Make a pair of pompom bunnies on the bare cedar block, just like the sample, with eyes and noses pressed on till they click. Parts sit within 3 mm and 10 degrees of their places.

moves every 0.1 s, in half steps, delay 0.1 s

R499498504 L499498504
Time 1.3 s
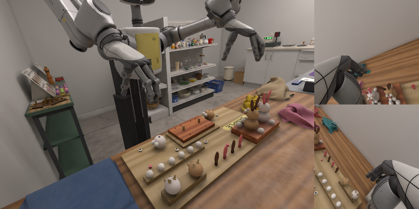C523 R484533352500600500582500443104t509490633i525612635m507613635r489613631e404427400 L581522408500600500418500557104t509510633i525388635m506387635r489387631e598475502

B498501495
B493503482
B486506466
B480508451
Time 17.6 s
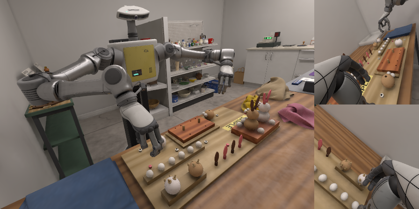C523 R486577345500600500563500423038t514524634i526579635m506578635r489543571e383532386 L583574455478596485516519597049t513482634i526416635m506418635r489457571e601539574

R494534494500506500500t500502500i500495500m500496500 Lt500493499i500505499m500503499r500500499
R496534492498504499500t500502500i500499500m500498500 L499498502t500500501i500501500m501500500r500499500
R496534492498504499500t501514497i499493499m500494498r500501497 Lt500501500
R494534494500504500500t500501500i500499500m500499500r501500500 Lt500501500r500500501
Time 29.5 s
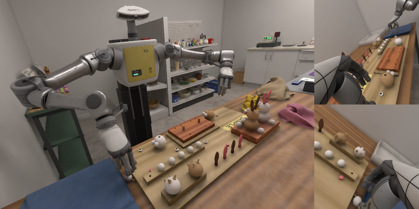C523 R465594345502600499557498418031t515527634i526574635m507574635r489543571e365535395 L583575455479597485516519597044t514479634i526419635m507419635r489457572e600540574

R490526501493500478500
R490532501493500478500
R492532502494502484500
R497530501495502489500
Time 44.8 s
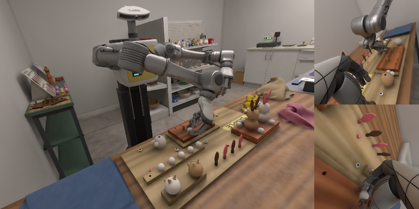C523 R529592392433573513521535409016t516534634i526566635m506566636r489547560e474512399 L583575455479597485516519597044t514479634i526419635m507419635r489457572e601540574

R497500501t498509497
Rt498509497
Rt498509498
Rt498509498
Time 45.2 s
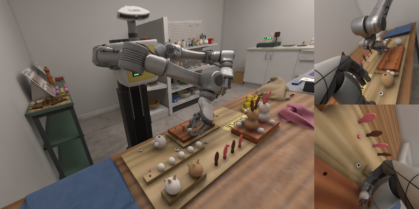C523 R529593392433573513521535409016t516534634i526566635m506566636r489547560e474512399 L583575455479597485516519597044t514479634i526419635m507419635r489457572e601540574

Rt498510498
R497502501t498510497
R497506501t497510497
R497508501498500499500t497509497
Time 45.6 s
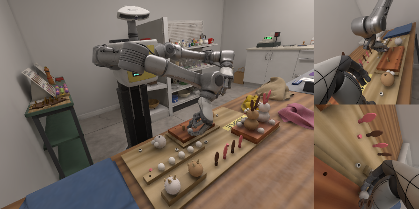C523 R529593392433573513521535409016t516534634i525565635m506566636r489547560e475512399 L583575455479597485516519597044t514479634i526419635m507419635r489457572e601540574

R496508502t499505499i500498500m500499500
R496508502t500501500i500501501m500501500
Rt500501500i501503501
R495508504t500501500m500502500
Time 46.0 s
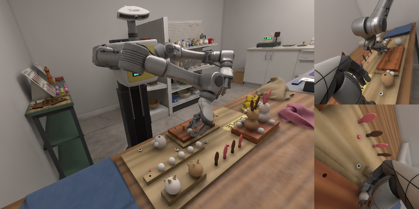C523 R529594392433573512521534408018t515531635i524563634m506566635r489547560e475513399 L583575455479597485516519597044t514479634i526419635m507419635r489457572e601540574

Ri501505501m500502500
Rt500501499i501506501m500502500
Rt500498499i501511501m500505500
Rt499495499i502514502m500506500r500498505
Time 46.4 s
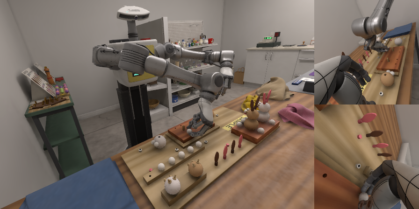C523 R529594392433573512521534408019t515530634i524563634m506568635r489547560e475513399 L583575455479597485516519597044t514479634i526419635m507419635r489457572e601540574

Ri502516503
Rt500499500i503518503r500499506
R500502500i503519503r500499506
R506498499i503520504
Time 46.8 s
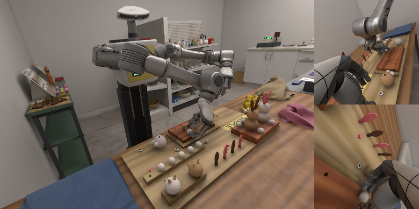C523 R529594392433573512521534408028t515527634i524567633m506574635r489545568e475513399 L583575455479597485516519597044t514479634i526419635m507419635r489457572e601540574

R511488495501500498500i504520504r500499503
R516474494501498496500i501500500
R508466488501496488500i499491499
R488466478501496481500i498490499r500500501
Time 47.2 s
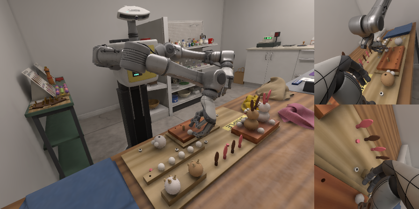C523 R533590390436576511524534409034t515527634i527580636m506574635r489544571e474511399 L583575455479596485516519597044t514479634i526419635m507419635r489457572e601540574

R465470459501494474500e422470450
R444478443500492468500e393468440
R427486432501492467500e374478440
R422490426500492468500
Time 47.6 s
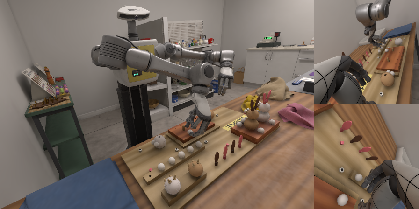C523 R525586381450586508534528410031t515527634i526575636m506574635r489544572e460505390 L583575455479596485516519597044t514479634i526419635m507419635r489457572e601540574

R420494422498492470500
R420498422500492471500
R420502422498490470500e362512480
R420508425498490467500e364514491
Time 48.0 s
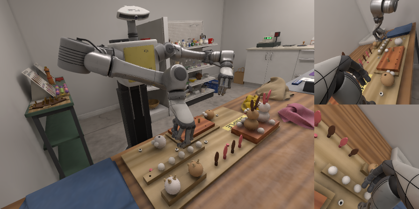C523 R510585364470595505545519413031t515527634i526575636m506574635r489544572e430504381 L583575455479596485516519597044t514479634i526419635m507419635r489457572e600540575

R426516431498490467500e377522500
R438524442497490469500
R454526457497492472500
R471522476497494479500
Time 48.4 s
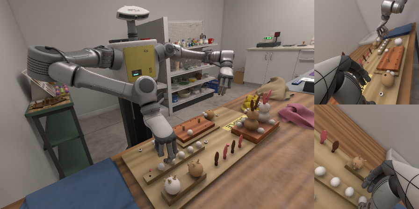C523 R496590350494600501555504417031t515527634i526575636m506574635r489544572e400510381 L583575455479597485516519597044t514479634i526419635m507419635r489457572e600540575

R485514490497496486500
R494506498
hold
hold
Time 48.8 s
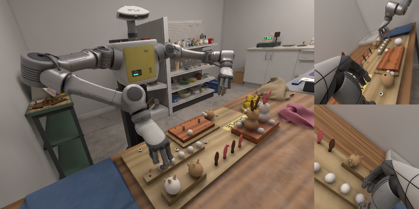C523 R494592348500600500557500418031t515527634i526575636m506574635r489544572e395512381 L583575455479597485516519597044t514479634i526419635m507419635r489457572e601540574

hold
hold
R500498500
R502498501
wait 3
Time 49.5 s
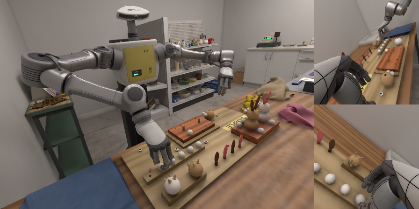C523 R495592348500600500557500418031t515527634i526575636m506574635r489544572e395512381 L583575455479597485516519597044t514479634i526419635m507419635r489457572e601540574

R497502501
R497506501
R497512501
R499516502
R499516502
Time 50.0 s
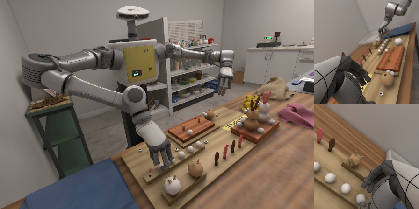C523 R494594348500600500557500418031t515527634i526575636m506574635r489544572e395514381 L583575455479597485516519597044t514479634i526419635m507419635r489457572e601540574

R499516502i500497500m500498500
R499512502t501503501i500494500m500495500
R497508501i500494500m500495500
Rt501505500i500494500m500495500
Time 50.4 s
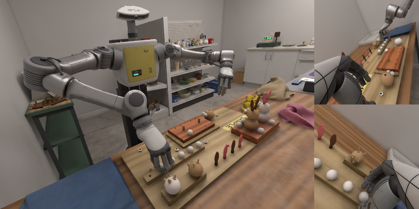C523 R495597348500600500557500418026t515529634i526570636m506571636r489544572e396516381 L583575455479597485516519597044t514479634i526419635m507419635r489457572e601540574

Rt501506500i500494500m500495500
Rt501506500i500494500m500495500
Rt500501499i500498499m500499499
Rt501507497i499496498m500497498r500500499
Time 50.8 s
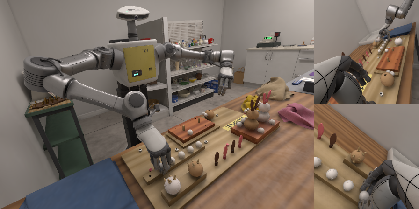C523 R494598348500600500557500418018t515532635i526566636m506566636r489544572e396516381 L583575455479597485516519597044t514479634i526419635m507419635r489457572e601540574

R499498502t501513496i499494498m500495498r500500497
R499494502t502516496i498492498m500494498
R499486502t501515496r500500497
R499476502t501514496i498492497m500493497r500500497
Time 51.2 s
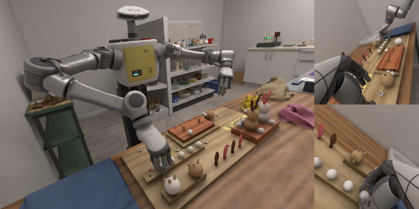C523 R494597348500600500557500418016t516533634i526565636m506566635r489544569e396516381 L583575455479597485516519597044t514479634i526419635m507419635r489457572e601540574

R498470503t501514496r500500497e503476499 Le501504496
R501462506t501514496r500500497
R508458513500496500500t501514496r500501497
R523456527500492500500t501514496r500501497
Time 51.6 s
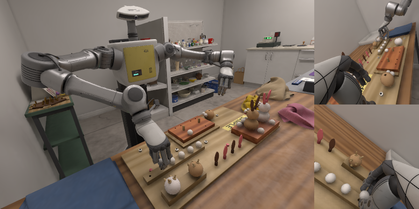C523 R495590349501600500557500418016t516534634i526565636m507566635r489544565e395510381 L583575455479597485516519597044t514479634i526419635m507419635r489457572e600540574

R538458544500490500500t501514496r500501497
R554464560498488499500t501514496
R563476571500488500500t501514496r500501498e553492492
R568484575500488500500t501514496e563496492
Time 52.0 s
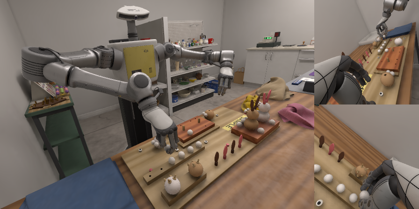C523 R504583359501600499563499423016t516534634i526565636m507566635r489545561e402508380 L583575455479597485516519597044t514479634i526419635m507419635r489457572e601540574

R569490577500490500500t501514496r500501499e569506494
R569494577498490499500t501514496e571510495
R569498577498490499500t501514496e576512498
R569498577501490498500t501514496e577510501
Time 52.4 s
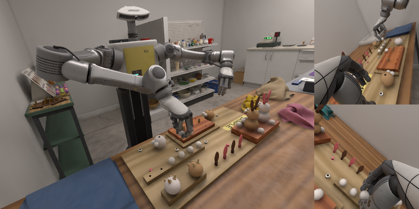C523 R518581373501600499568499427016t516534634i526565636m507566635r489546560e413509379 L583575455479597485516519597044t514479634i526419635m507419635r489457572e601540574

R567500576501490498500t501514496
R567502576498490499500t501514496
R567506576498490499500t501514496
R565512575499490497500t500514496e580518513
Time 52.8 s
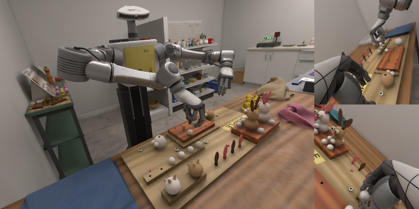C523 R533582389501600499574498432016t516534634i526565636m507566635r489546560e430511380 L583575455479597485516519597044t514479634i526419635m507419635r489457572e600540574

R561520570499488497500t500514496e577520518
R550528558499486497500t500514496
R536532543501488498500t500514496
R518528524t500514496
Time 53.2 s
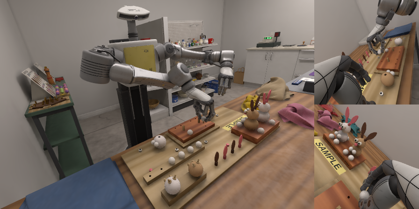C523 R547586404502600498579497439016t516534634i526565636m507566635r489546560e445516384 L583575455479597485516519597044t514479634i526419635m507419635r489457572e601540574

R505518511498496499500t500514496
Rt500514496
Rt500514496
Rt500514496
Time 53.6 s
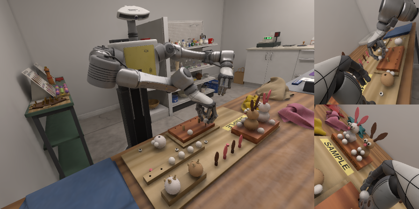C523 R549590407502600498581497442016t516534634i526565636m507566635r489546560e448520385 L583575455479597485516519597044t514479634i526419635m507419635r489457572e600540574

Rt500514496
Rt500514496
Rt500514496
R497500501t500514496
R497500501502500501500t500514496
R497502501t500514496
R498502499503500499500t500514496
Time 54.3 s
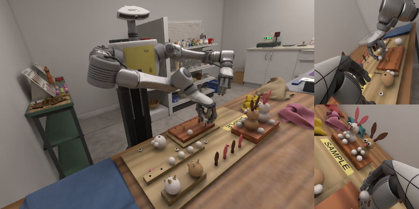C523 R549591407502600499581497442016t516534634i526565636m507566635r489546560e448520385 L583575455479597485516519597044t514479634i526419635m507419635r489457572e600540574

R497504501t500514496
R497504501t500514496
R497504501t500514496
R497504501t500514496
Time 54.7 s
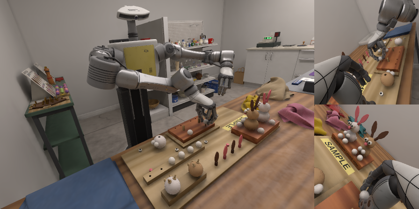C523 R549592407502600500581498442016t516534634i526565636m507566635r489546560e448521385 L583575455479597485516519597044t514479634i526419635m507419635r489457572e600540574

R497504501t500514496
Rt500514496
Rt500514496
Rt500514496
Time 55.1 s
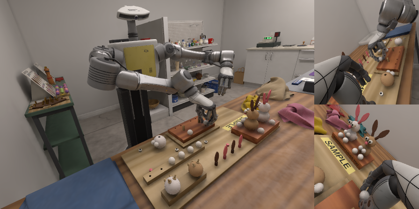C523 R549593407502600500581498442016t516533634i526565636m507566635r489546560e448521385 L583575455479597485516519597044t514479634i526419635m507419635r489457572e600540574

Rt500514496
Rt500514496
R497500501t500514496
R497504501t500514496
R497506501501500498500t500514496
R497508501t500510497i499494498m500495498
Rt500503499i500498499m500498499
